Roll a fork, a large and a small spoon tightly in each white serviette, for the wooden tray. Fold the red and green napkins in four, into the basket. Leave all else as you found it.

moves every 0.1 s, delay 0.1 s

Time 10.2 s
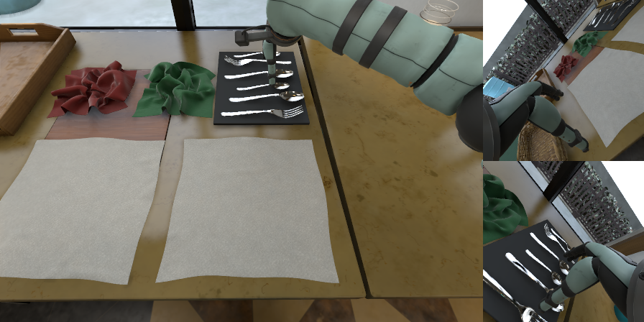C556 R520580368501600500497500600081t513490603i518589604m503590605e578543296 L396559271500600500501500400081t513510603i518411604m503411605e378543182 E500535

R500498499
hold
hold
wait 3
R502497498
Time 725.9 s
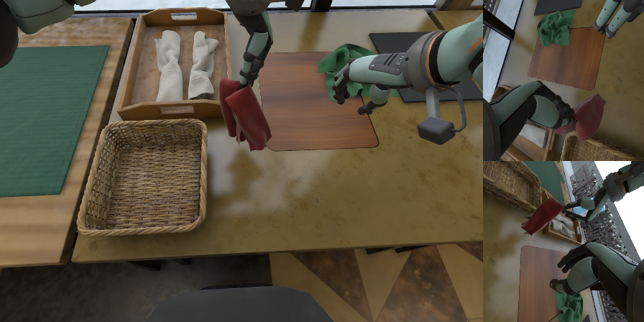C561 R551573318515597520425498566024t513521604i518557605m503557605e626556273 L509573331475584451462446425000t510471605i519463604m504460605e447528298 E497546

R483494487504489498500 L500502503496495502500
R483494487504489498500e491506510 L500502503496495502500
R483494487503489497500e490505512 L499501503495495502500
R483494487503489497500 L499501503495496502500
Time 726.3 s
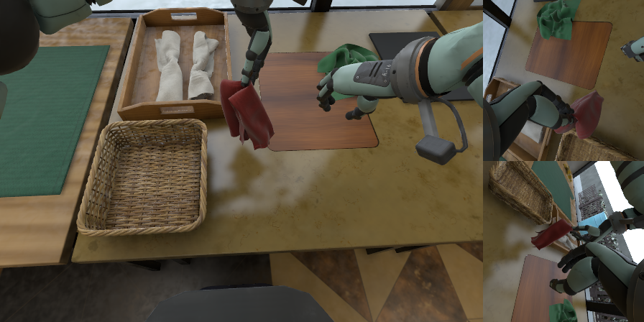C561 R544571313515595528414498551024t513521604i518557605m503557605e623557278 L510574333477579444470439427000t510471605i519463604m504460605e452528298 E497546

R483494487504488497500 L500502503496496502500
R484494488503489498500 L500502502496496502500
R490495492502494499500 L499500501498497502500
hold
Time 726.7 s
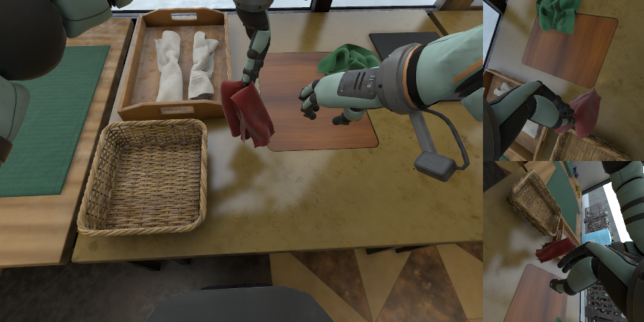C561 R537569308514593535407500537024t513521604i518557605m503557605e619556282 L510575334479574437476433430000t510471605i519463604m504460605e457529297 E497546

hold
hold
hold
R498499499
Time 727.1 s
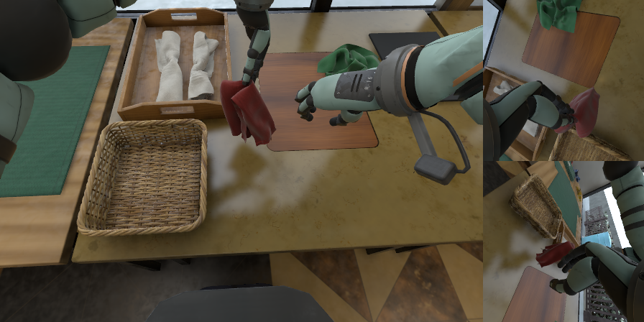C561 R537569308514593535407500537024t513521604i518557605m503557605e619556282 L510575334478575437477433429000t510471605i519463604m504460605e457529298 E497546

R497498499
hold
hold
hold
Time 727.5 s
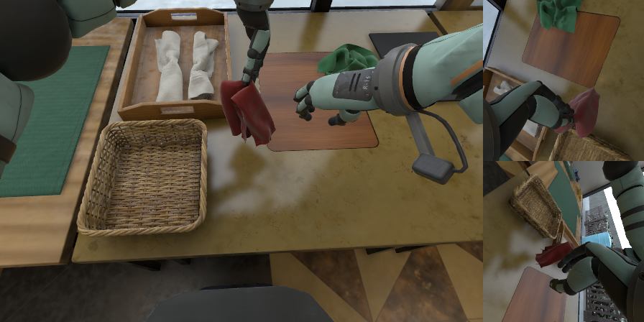C561 R536569308514593535407500537024t513521604i518557605m503557605e619556282 L510575334478575437477433429000t510471605i519463604m504460605e457529297 E497546

hold
hold
hold
hold
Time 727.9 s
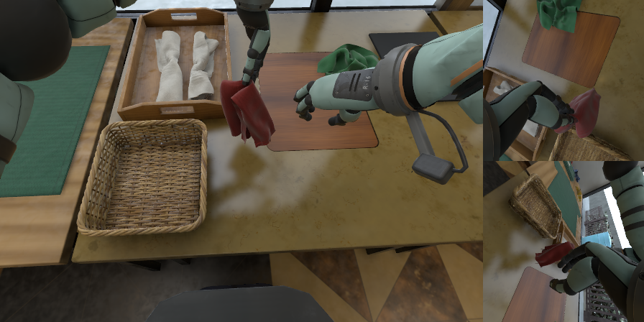C561 R536569308514593535407500537024t513521604i518557605m503557605e619556282 L510575334478575437477433429000t510471605i519463604m504460605e457529297 E497546

hold
hold
hold
hold
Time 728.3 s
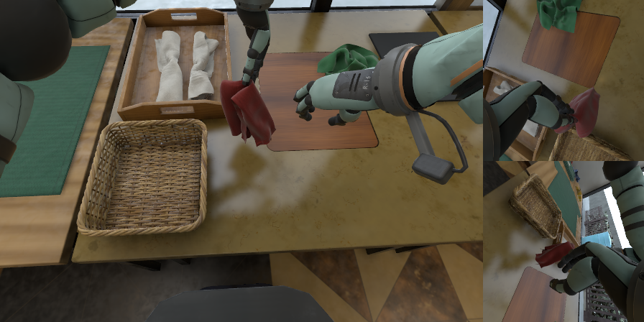C561 R536569308514593535407500537024t513521604i518557605m503557605e619556282 L510575334478575437477433429000t510471605i519463604m504460605e457529297 E497546

hold
hold
R513501506498501501500 L497498495504502498500
R528504512495502502500e519513475 L494498490509504496500
R533506513495502502500e519514472 L494497488512504495500
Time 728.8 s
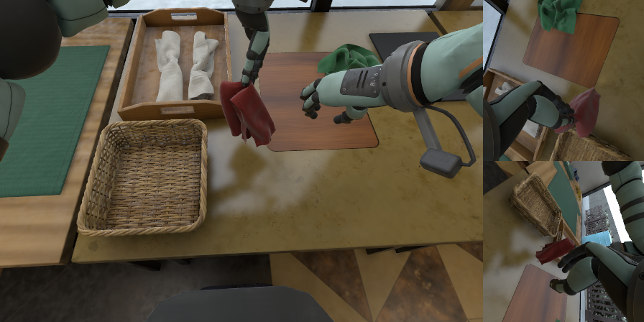C561 R543570311512594531408500538024t513521604i518557605m503557605e624558276 L509575333479579443473439426000t510471605i519463604m504460605e450528298 E497546

R532506513495503502500e516511474 L494497488512504494500
R532505514495503502500e513508477 L493497489511504494500
R532505514495503502500e510508480 L493498489511505495500
R533505515495503502500e508507483 L494498489511505495500
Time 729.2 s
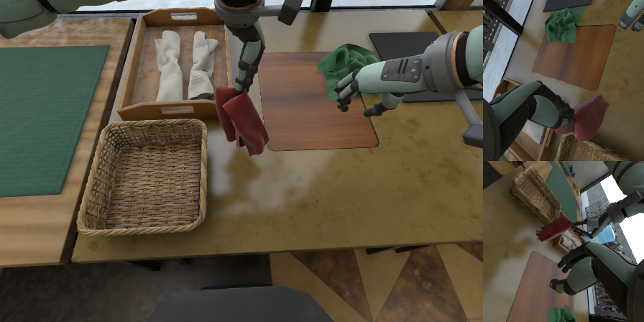C561 R557573318510597523409499542024t513521604i518557605m503557605e630562266 L507575329482590460463456418000t510471605i519463604m504460605e437528297 E497546

R531505514496503501500e506506486 L494498489510504495500
R524505510496502501500e503505491 L494499489510505495500
R516505506497501501500e501505495 L495500490510505494500
R512505504498501501500e500506497 L495502491509505494500
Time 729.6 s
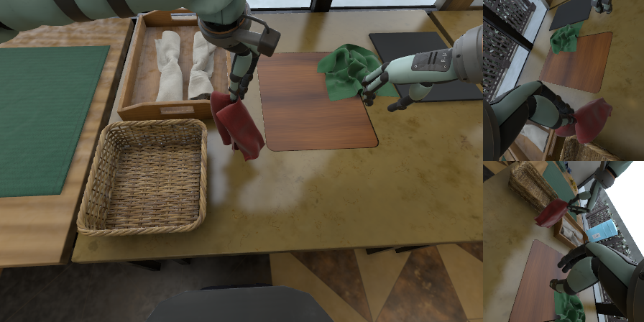C561 R568576323507598517410499544024t513521604i518557605m503557605e632565261 L505575325487596477454473415000t510471605i519463604m504460605e427530295 E497546

R512505504498500501500 L495503491509505494500
R513505504497500501500 L495502491509505494500
R513505504497500500500 L495501491509506494500
R512505505497500500500 L496501490509506494500
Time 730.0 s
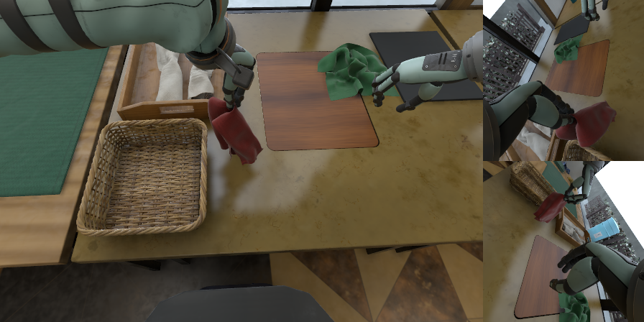C561 R574579325506599512410500544024t513521604i518557605m503557605e633566258 L504577322495599491445490417000t510471605i519463604m504460605e419535293 E497546

R512505505497500501500 L495502490509505493500
R513505504498500501500 L495503491509505493500
R512505504498501501500 L496503491508505494500
R507502502 L497500494505503497500
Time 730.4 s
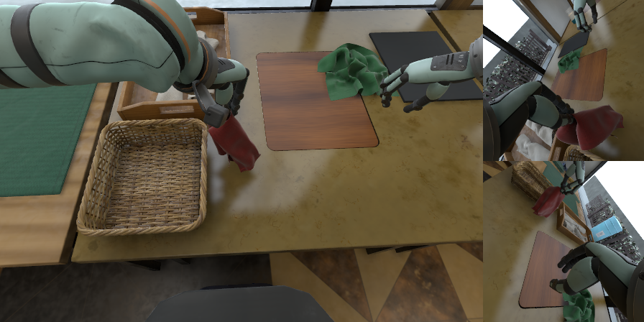C561 R580582327504600508410500544024t513521604i518557605m503557605e633567257 L502578319504600505439507421000t510471605i519463604m504460605e412541290 E497546

L498499498502501499500
hold
hold
hold
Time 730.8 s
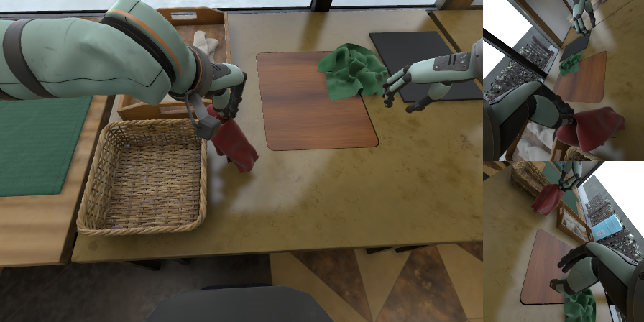C561 R580582327504600508411500545024t513521604i518557605m503557605e633567257 L502578318505600507438509422000t510471605i519463604m504460605e411542289 E497546

hold
hold
hold
hold
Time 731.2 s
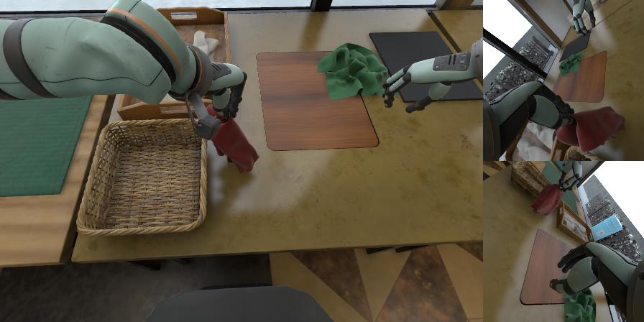C561 R580582327504600508411500545024t513521604i518557605m503557605e633567257 L502578319505600507438509422000t510471605i519463604m504460605e411542289 E497546

hold
hold
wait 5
L503506490
L508513482
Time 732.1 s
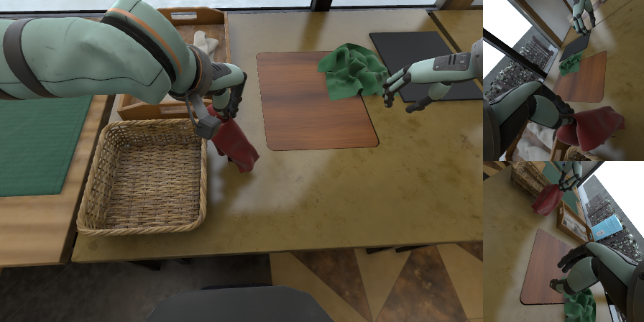C561 R580582327504600508411500545024t513521604i518557605m503557605e633567257 L503580317505600507438509422000t510471605i519463604m504460605e412542290 E497546

L510516480
L509515481
L510512487
L512509494
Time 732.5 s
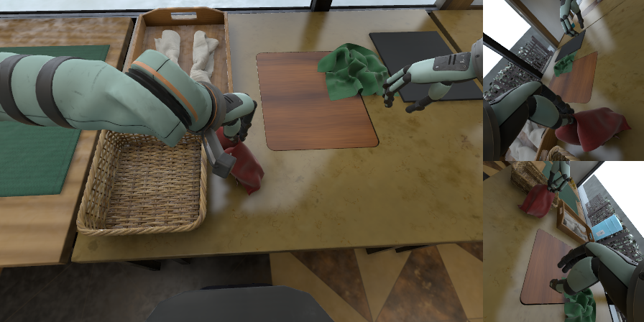C561 R580582327504600508411500545024t513521604i518557605m503557605e633567257 L508587310505600507438509422000t510471605i519463604m504460605e416547292 E497546

L513508497
L512507498
L512507498
L512507498
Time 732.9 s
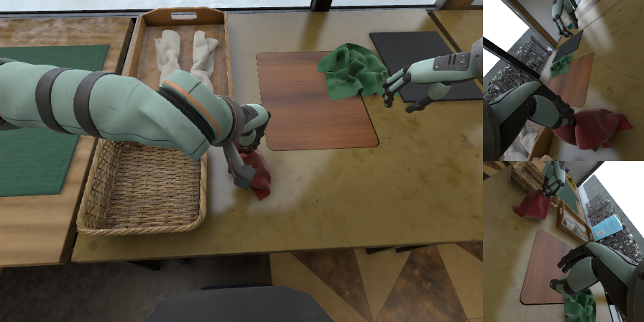C561 R580582327504600508411500545024t513521604i518557605m503557605e633567257 L513591310505600507438508422000t510471605i519463604m504460605e422550294 E497546

L512507498
L512507498
L511507498
L511507499
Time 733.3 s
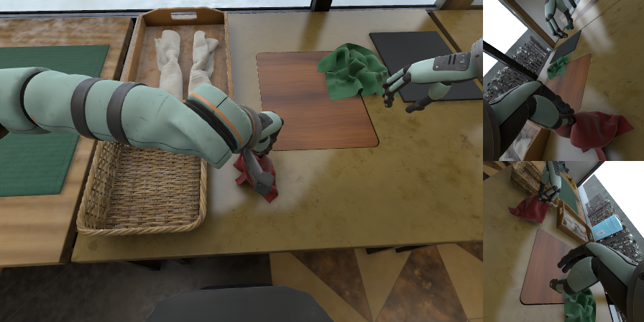C561 R580582327504600508411500545024t513521604i518557605m503557605e633567257 L519595309505600507438508422000t510471605i519463604m504460605e428553296 E497546

L511507499
L511507499
L512507498
L512507498
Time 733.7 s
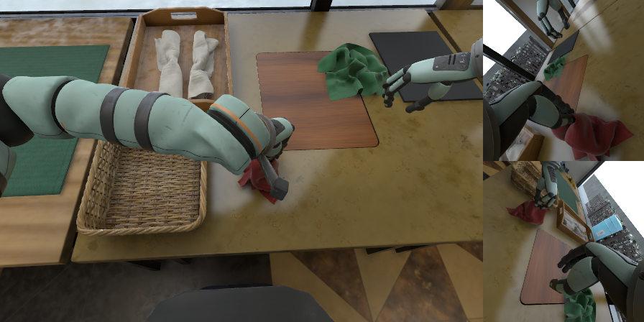C561 R580582327504600508411500545024t513521604i518557605m503557605e633567257 L524598309505600507438508422000t510471605i519463604m504460605e433556296 E497546

L511507498
L511507499
L511507499
L511507498
